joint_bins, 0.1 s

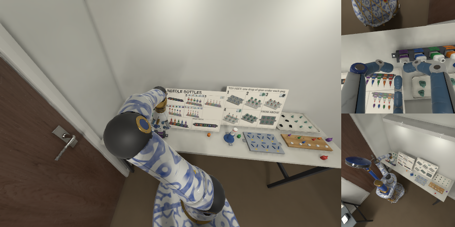R joints -70 39 -75 112 43 64 -59, 454 101 929, 0 0 -100, 80 60 0, 24, tips 0 -20 133, 18 10 133, -17 10 133. Torso joints 484. Base. Camera 18 136 1508, 67 -14 -73, -20 -98 0

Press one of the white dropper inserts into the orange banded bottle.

128 128 128 128 128 128 128 43 128 128 128 128 128 128 128 128 128 128 125 117 128
